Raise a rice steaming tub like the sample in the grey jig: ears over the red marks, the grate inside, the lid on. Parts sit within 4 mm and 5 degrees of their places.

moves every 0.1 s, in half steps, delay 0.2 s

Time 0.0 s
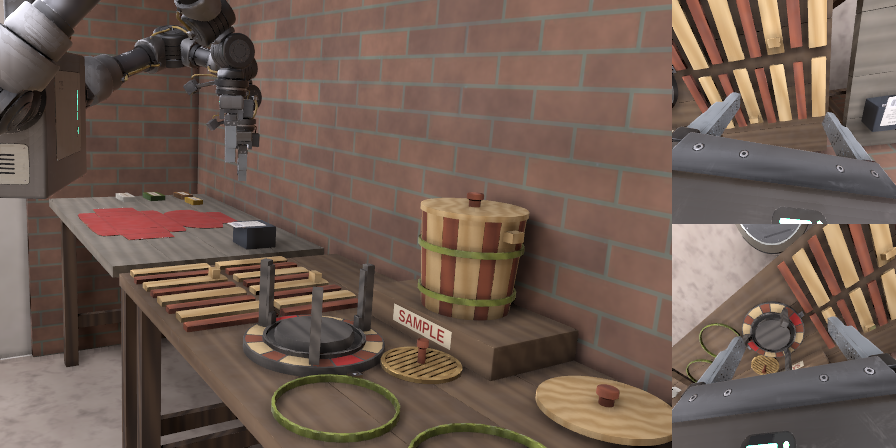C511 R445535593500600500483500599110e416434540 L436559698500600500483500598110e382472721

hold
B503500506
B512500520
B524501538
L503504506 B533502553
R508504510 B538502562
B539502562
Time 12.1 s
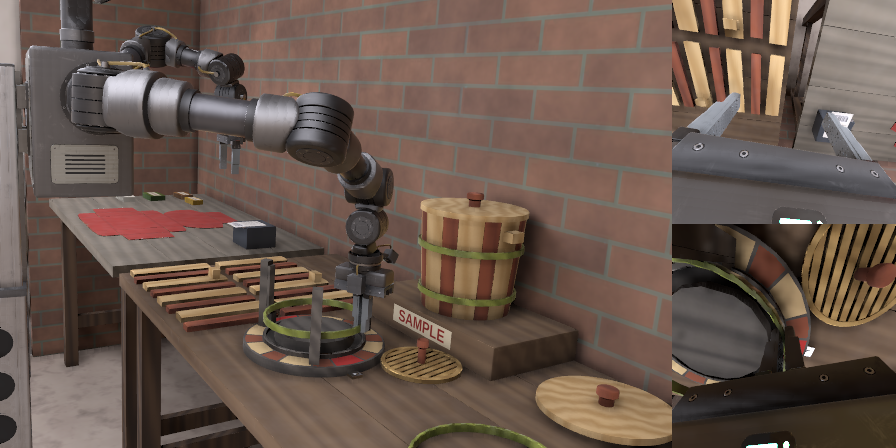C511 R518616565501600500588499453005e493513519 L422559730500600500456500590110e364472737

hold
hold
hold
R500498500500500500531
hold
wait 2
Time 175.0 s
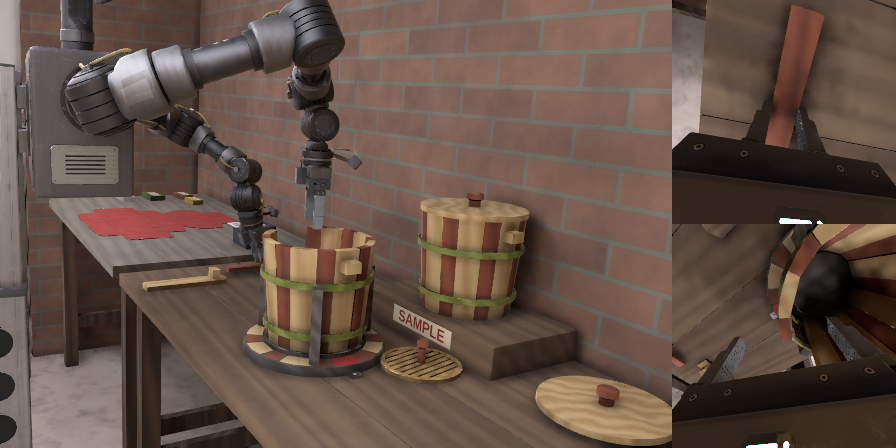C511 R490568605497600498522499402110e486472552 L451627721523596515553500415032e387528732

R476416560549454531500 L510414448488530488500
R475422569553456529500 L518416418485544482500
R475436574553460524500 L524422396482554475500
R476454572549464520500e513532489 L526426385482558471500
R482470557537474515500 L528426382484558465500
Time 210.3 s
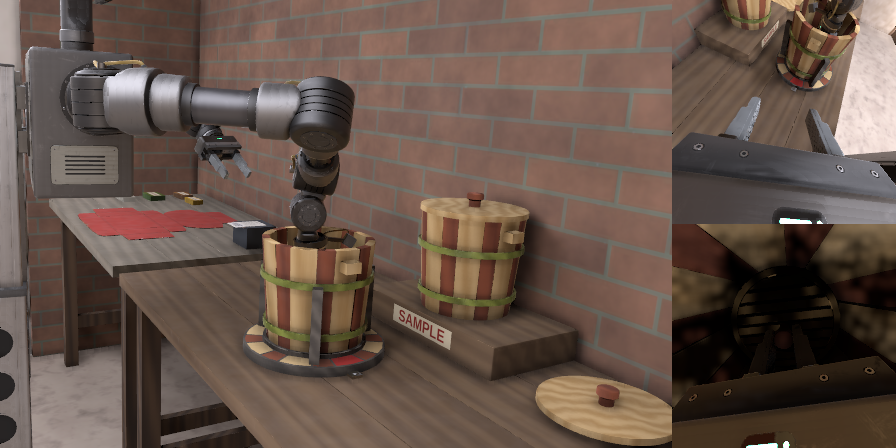C511 R495611577512599508553500415022e494507522 L438554668559559445431500427062e349506746

R500502500500500500536
R500500500
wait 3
R500498500
R500486500
R500468500
R500444500
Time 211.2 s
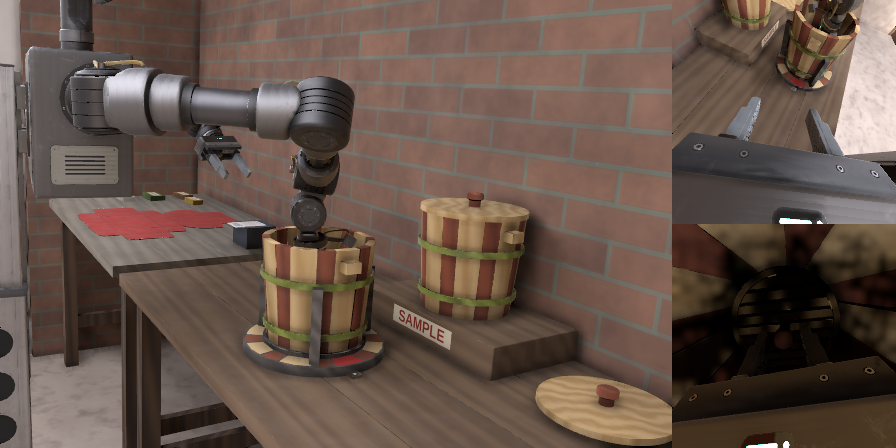C511 R495611577512599508553500415048e494507522 L438554668559559445432500427062e349506746

R498422499
R499400502e492426486
R500390500e488416486
R503386499500500500500
R508390495500502500500
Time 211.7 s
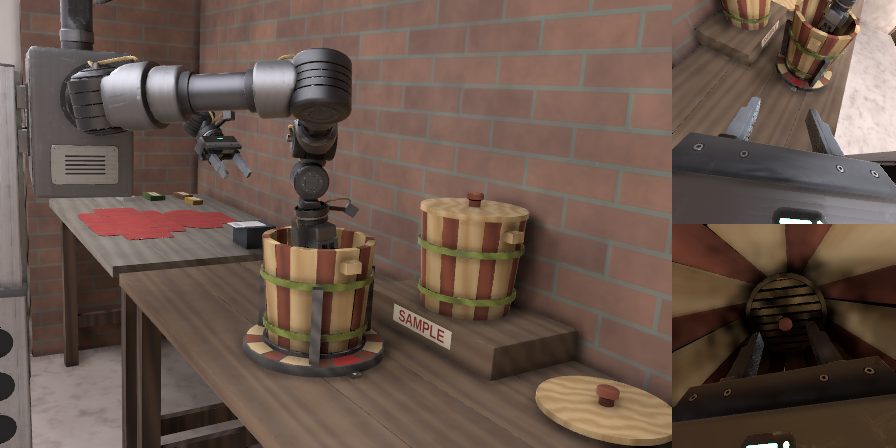C511 R495592577513599508553500415058e493496519 L438554668559559445431500427062e349506746

R525410482500504496500
R545434466500506493500
R574460449500510488500
R593480437502514485500e483498443
R605494429501516482500e484508444
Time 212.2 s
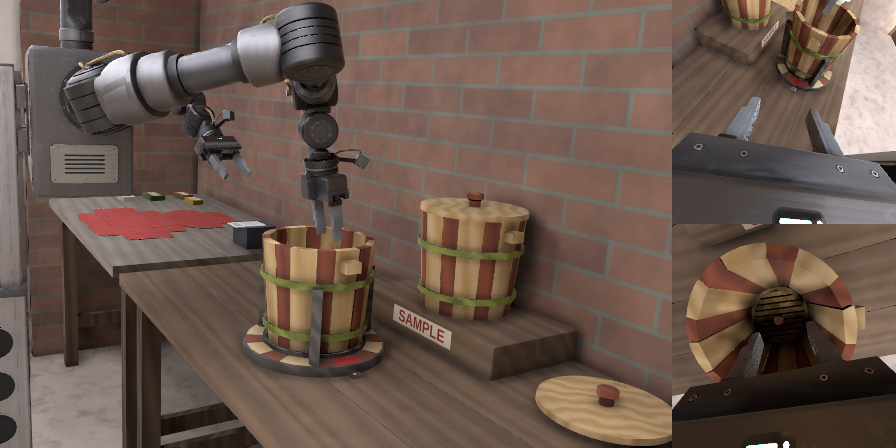C511 R502568573517598508550499413058e488480511 L438554668559559444431500427062e349506746

R606496428502516480500e485514447
R606496428502516480500e486520450
R607496426503516479500e487522455
R607498426503514479500e488522461
R608498427503514479500e491520469
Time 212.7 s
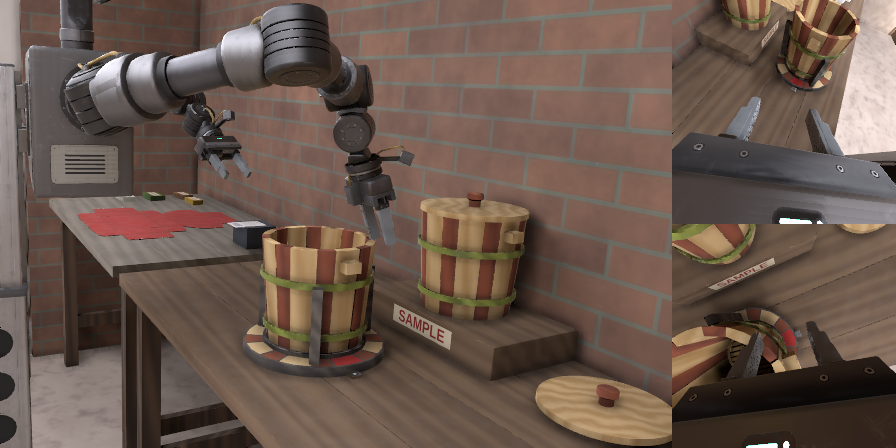C511 R528566554533594507537494407058e484482497 L438554668559559445432500427062e349506746

R607500429505514480500e492534470
R607500429505514480500e495540474
R607504426506514478500e496534479
R606510428506514478500e500532488
R603520428508514479500e505538496
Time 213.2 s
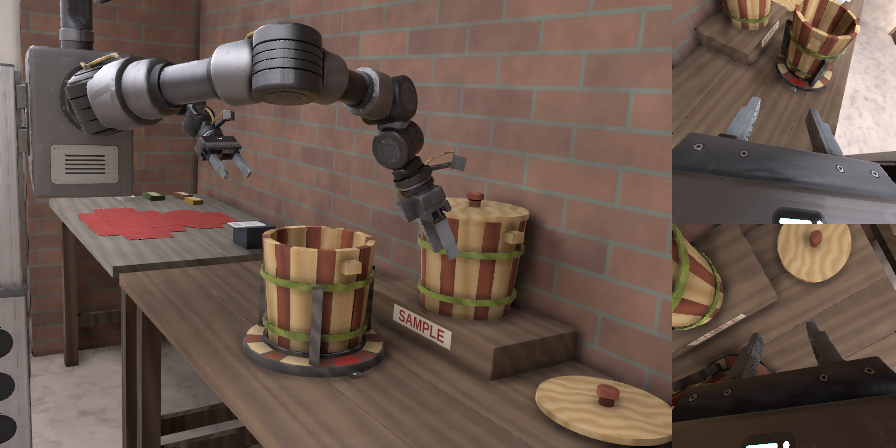C511 R556566535549587505523492403058e481489489 L438554668559559445432500427062e349506746

R604528431508514479500e509538508
R603532433508514479500
R601532435508512479500
R593530437508510479500
R582528444507510481500
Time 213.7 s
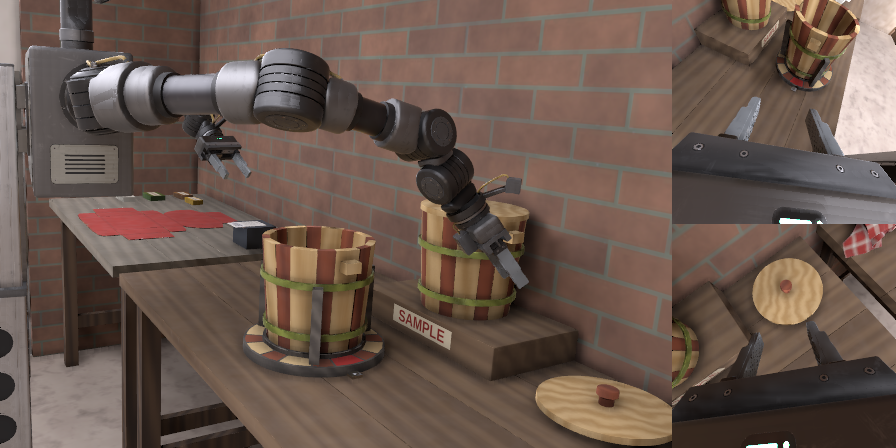C511 R583572516564577503510496401058e483498490 L438554668559559445432500427062e349506746

R560520461506508485500
R538512479503504490500
R519506491
hold
hold
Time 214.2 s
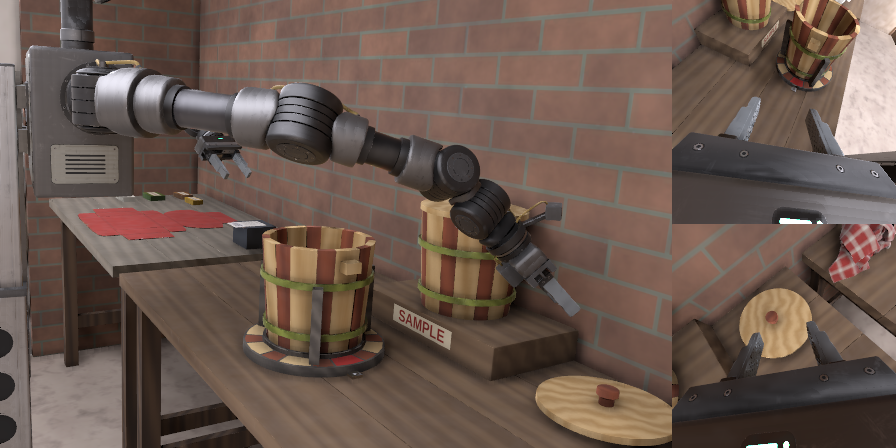C511 R599577505573569503503500400058e488510499 L438554668559559445432500427062e349506746

hold
B501500500
B509500500
B524500500
R503502506500500500500 B539500496
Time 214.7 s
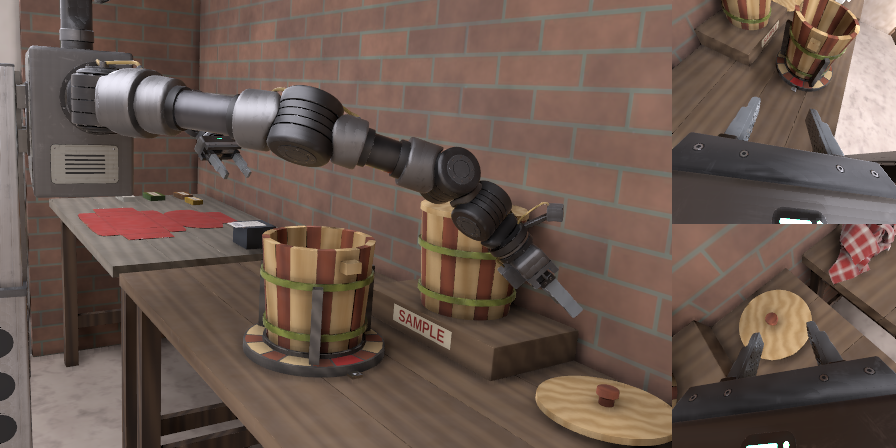C511 R599577505573568503504500400058e488511500 L438554668559559445432500427062e349506746

B550499490
B554499489
B551498491
B541498493
B526498495
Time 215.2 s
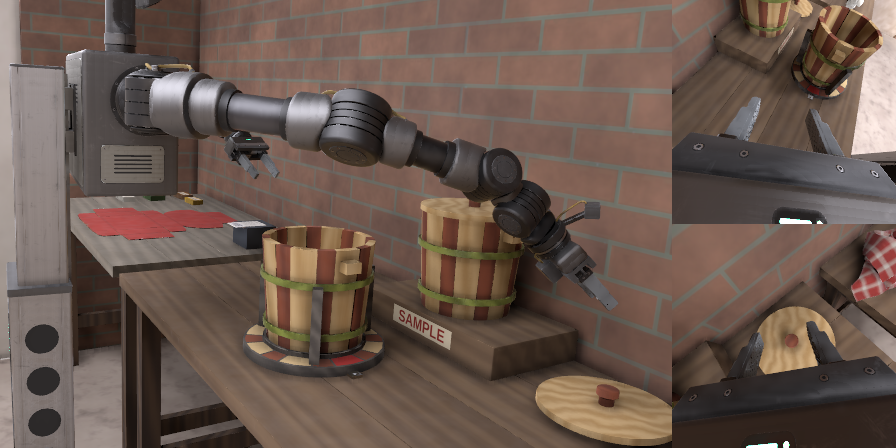C511 R621578518573568503504500400058e507511510 L459554679559559445432499426062e366506755

hold
hold
hold
hold
hold
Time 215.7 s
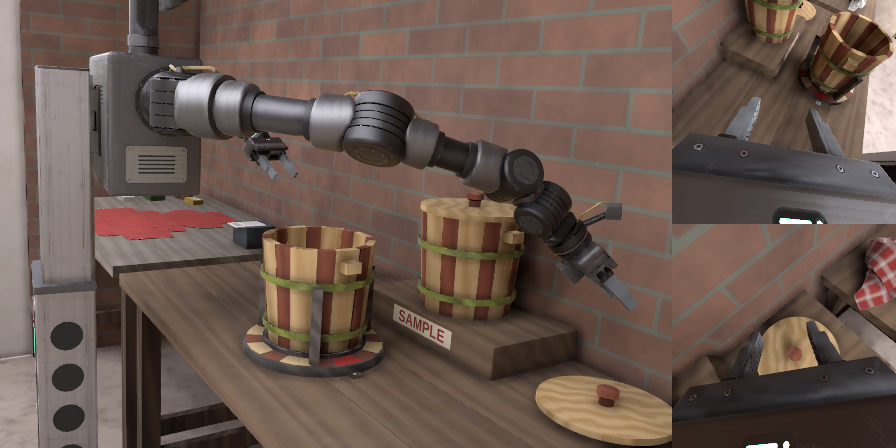C511 R627577518573568502503500400058e517511513 L467554682558559444431500428062e379506760

hold
hold
hold
hold
hold
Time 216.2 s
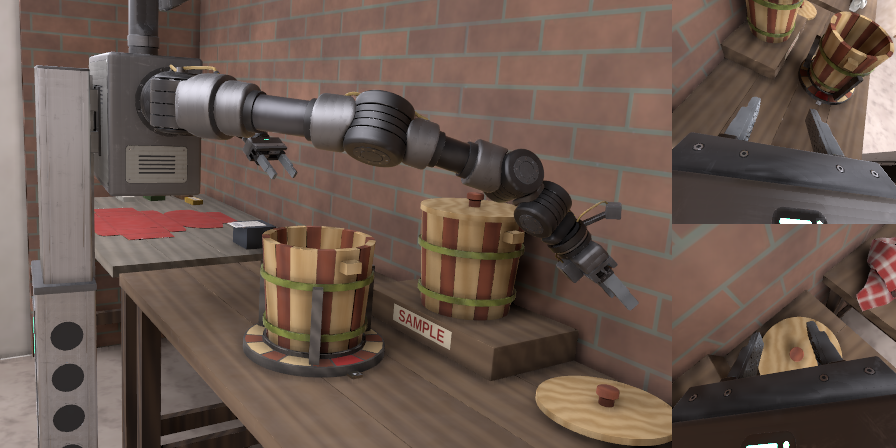C511 R628578519573568502503500400058e517511514 L467554682559559444431500427062e378506760

B500500500
R502506501 L502506501
R500516500e500516500 L500516500e500516500
R498530499e499532497 L498530499e500532500
R498544499e499546497 L498544499e500546500
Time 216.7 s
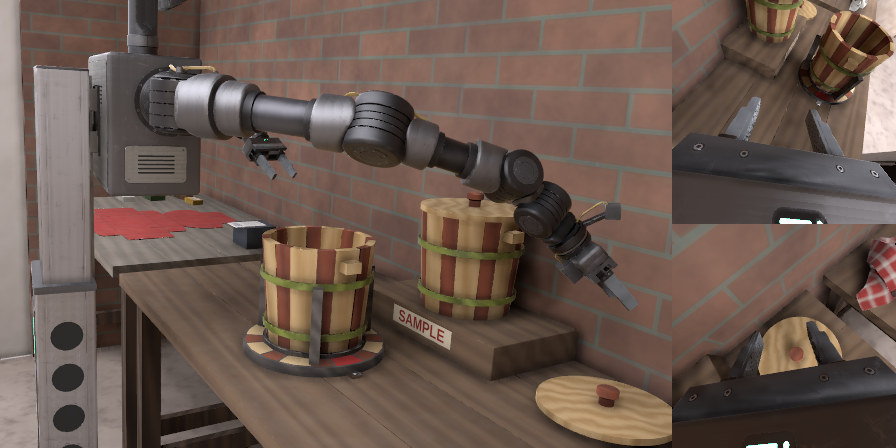C511 R628578519573568502503500400058e517511514 L467555682559559444431500427062e378506760

R502552501e501550503 L502552501e500550500
R500554500e502548504 L502554501e502550501
R499548502e502548501 L498548499e499546502
R500540500e500542500 L498540499e500540500
R498542499e500542500 L497542501e500542500
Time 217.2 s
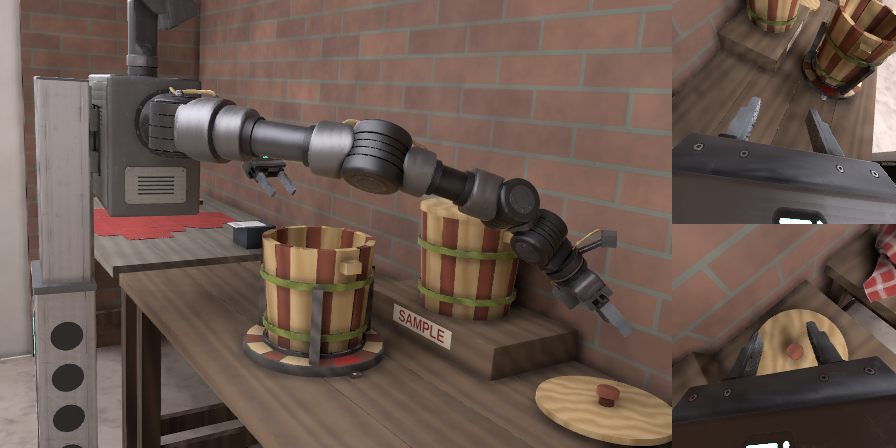C511 R628591519573568502503500400058e517522515 L467567682559559444431500427062e378517760

R500538500e500538500 L500538500e500540500
R500542500e500542500 L500540500e500542500
R500546500e500546500 L500546500e500546500
R500544500e499544497 L500544500e500546500
R500532500e499538495 L500532500e500538500
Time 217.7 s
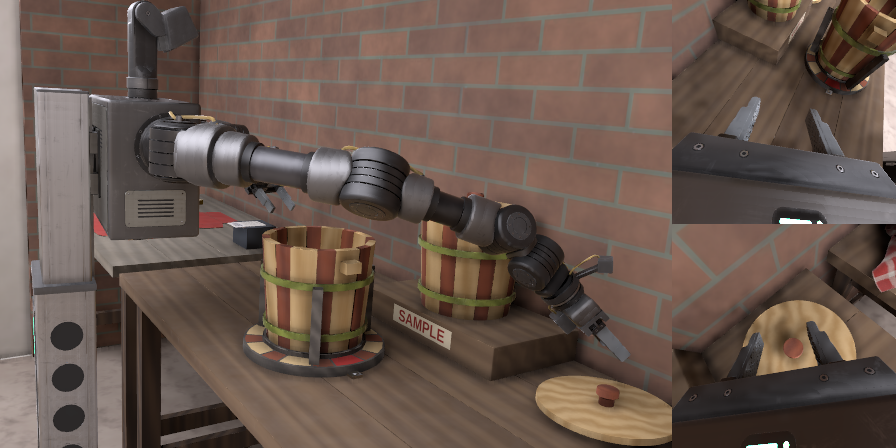C511 R628602519573568502503500400058e517533515 L467578682559559444431500427062e378528760

R500516500 L500516500
hold
hold
hold
hold
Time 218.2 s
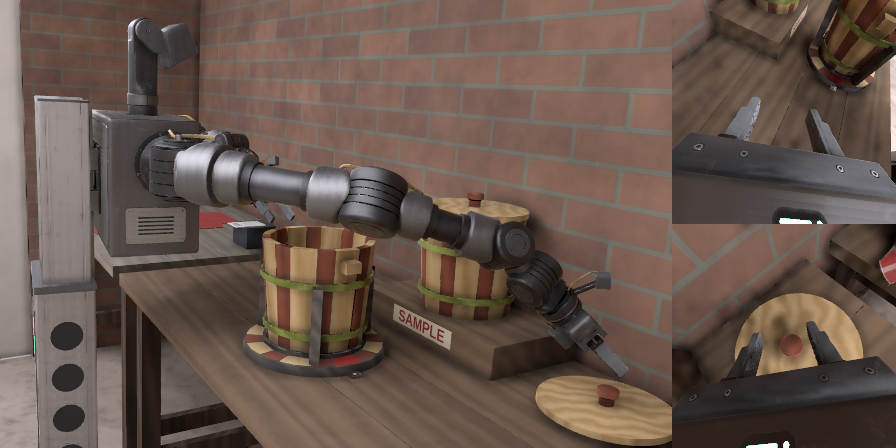C511 R628607519573568502503500400058e517541514 L467583682559559444431500427062e378536760

R500502500
R498508499
R499520497 L498500499
R500538496
R502552497
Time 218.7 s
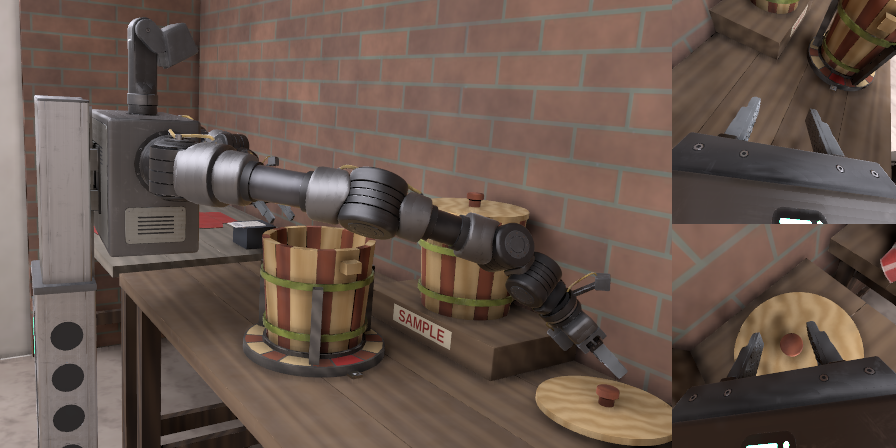C511 R628609519573568502503500400058e517541514 L467584682559559444431500427062e378536760

R502552497
R501544498
R500530500
R500518500
hold
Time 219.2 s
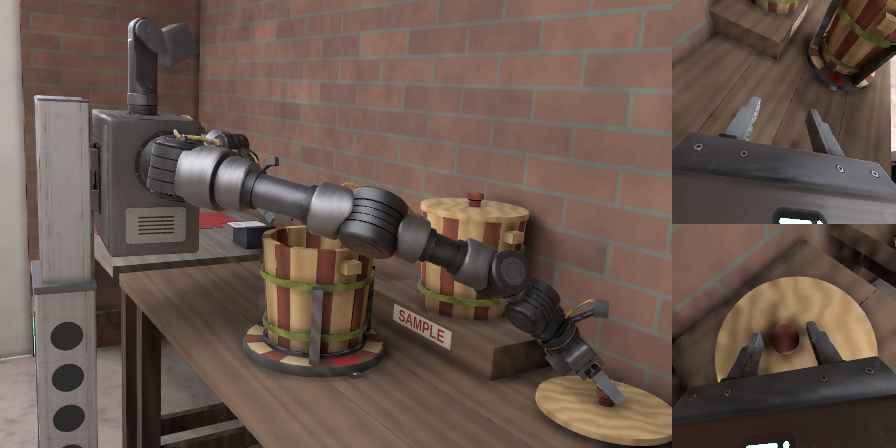C511 R628620518573568502503500400058e518550519 L467584682559559445431500427062e378536760

R500502500
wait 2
R500500500500500500460
R500500500500500500460
R500500500500500500460
hold
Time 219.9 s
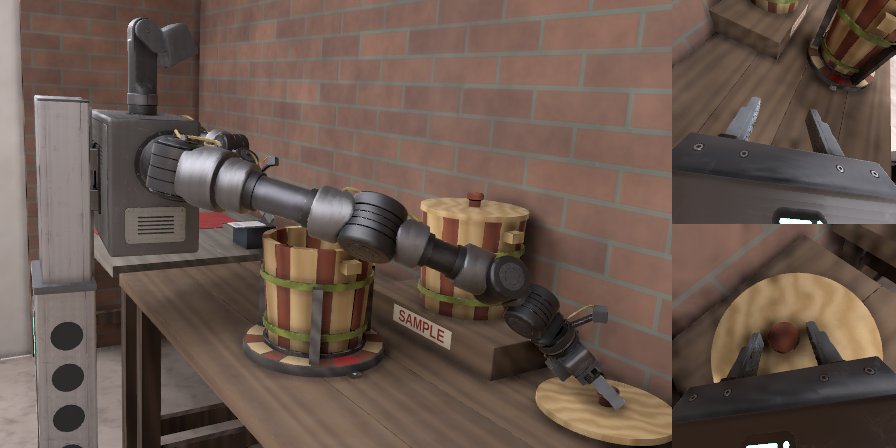C511 R628622518573568502503500400058e518553521 L467584682559559444431500427062e378536760

R498500499500500500460
R497500501500500500490
R500498500500500500490
R500492500500500500490
R500482500
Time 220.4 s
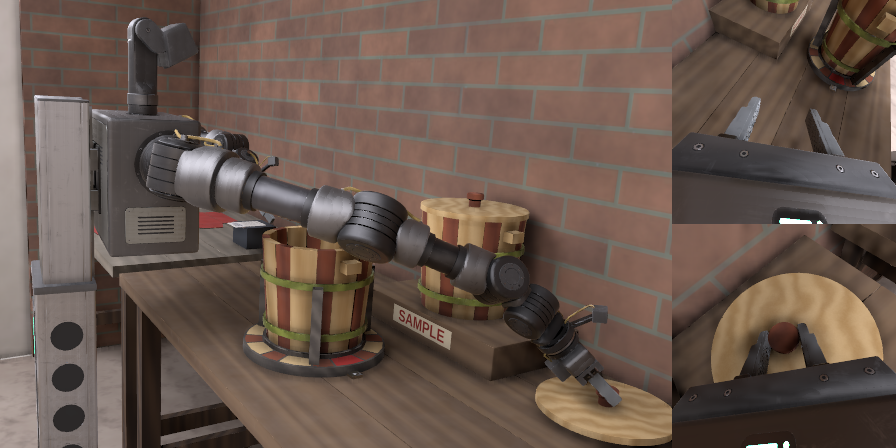C511 R628622518573568502503500400037e518553520 L467584682559559444431500427062e378536760

R496460502499498502500
R489438507498494503500
R472416516493486508500
R457406526490476513500
R443402534488468516500
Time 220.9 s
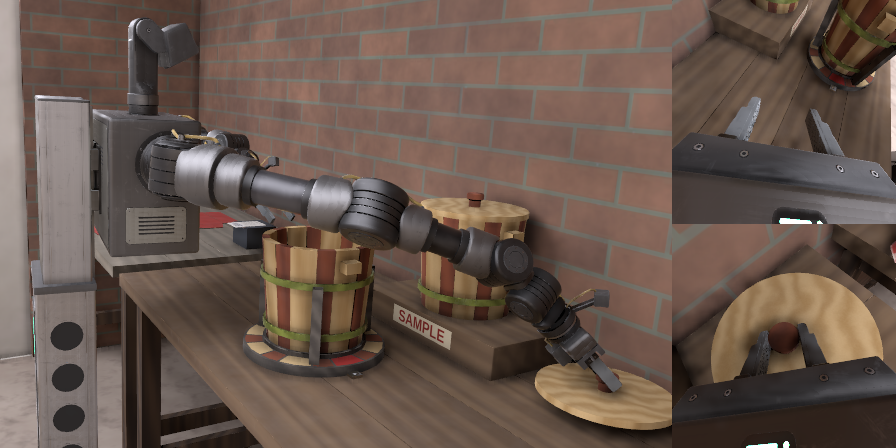C511 R627613519571570503506499400037e517546516 L467584682559559444431500427062e378536760

R434402540486462520500
R428402543485460521500
R425400544488458521500
R424402541491456520500
R424402541492454518500
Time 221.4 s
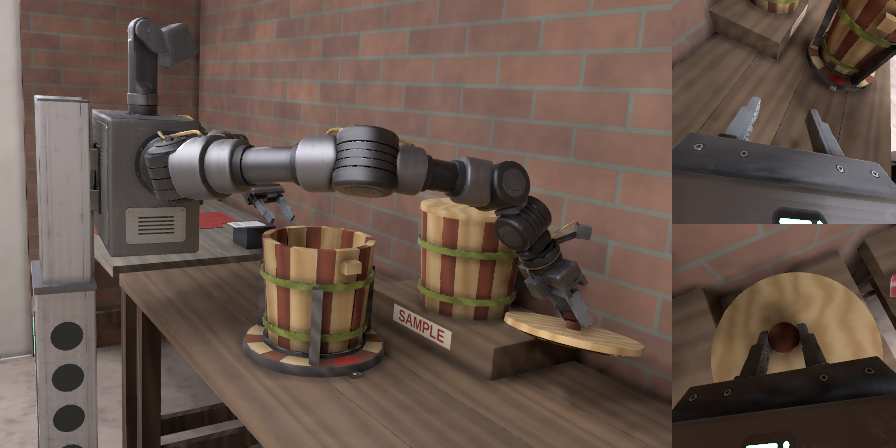C511 R611589529556582514537491408037e512524505 L467584682559559444431500427062e378536760

R424402541494456518500e486450504
R422404542495456516500
R418410544498454515500
R413420544499452513500
R403442547502452513500e476458490
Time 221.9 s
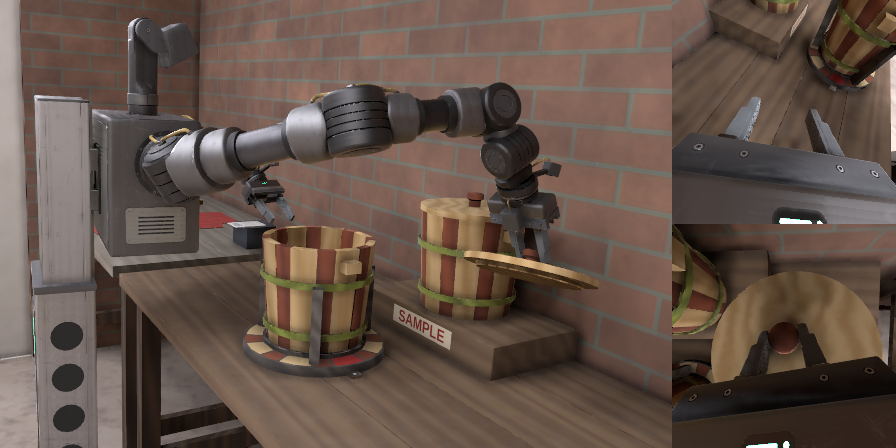C511 R591564539535590527571494430037e508508504 L467584682559559444431500427062e378536760

R393464551506454510500e472474472
R383482552508454510500e469490458
R380492550508452510500e466498455
R374496551511452509500e471506455
R376496552514452508500e476516458
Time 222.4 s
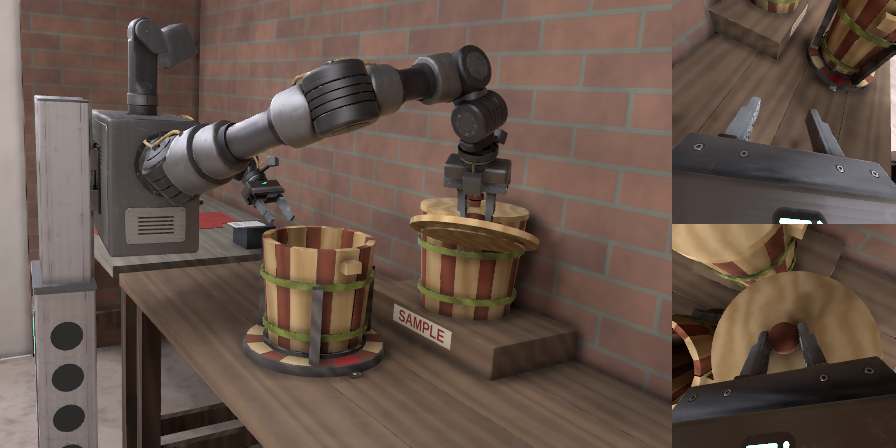C511 R565554551512591540594503465037e501500499 L467584682559559444431500427062e378536760

R374496551515454506500e478522459
R375496549518454506500e479524462
R375494549520454505500
R375494547521454503500
R376500545524456503500
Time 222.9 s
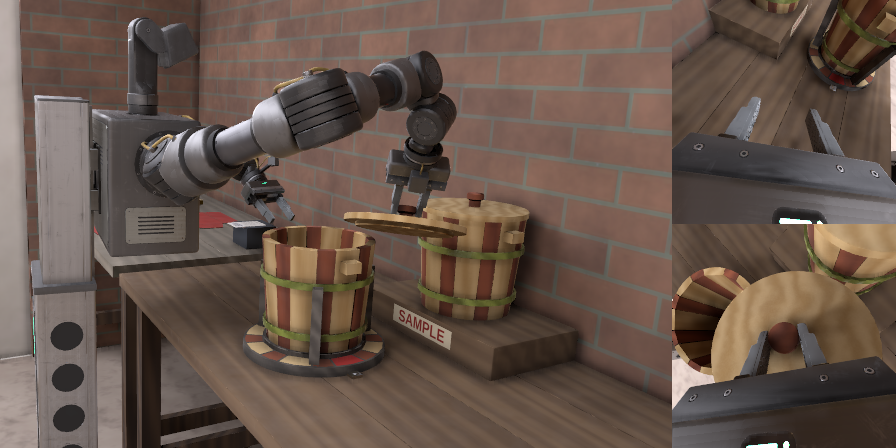C511 R533554565489585551599509507037e494504488 L467584682559559444431500427062e378536760

R378506544527458502500
R386514539527462502500
R399518533525466501500
R427516524518476501500
R454510515513484501500
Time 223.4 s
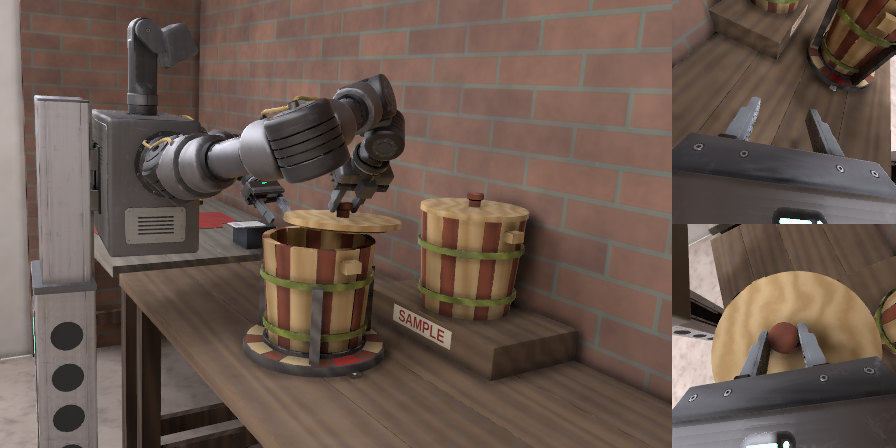C511 R502556576468573560590504544037e490515480 L467584682559559444431500427062e378536760

R479504508
hold
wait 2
R498500499
R498506499498500499500
R498514499
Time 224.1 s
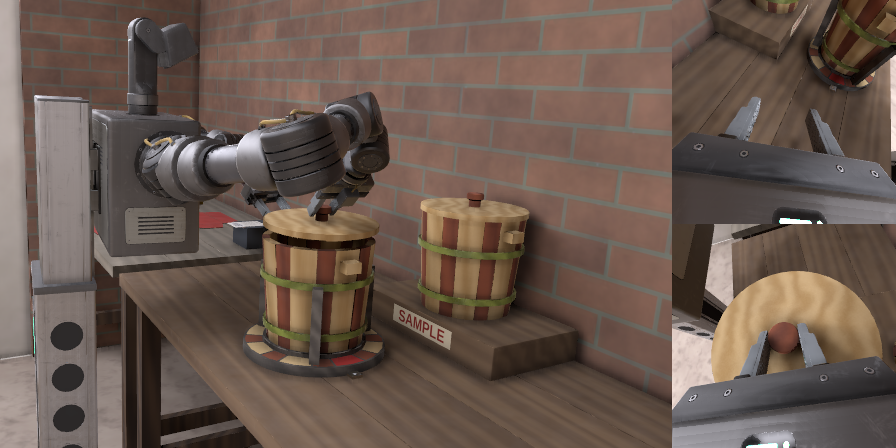C511 R494558579462568562585500552037e489519477 L467584682559559444431500427062e378536760

R498518499498500499500
R498518499498500499500
R498518499
R498514499
R500506500
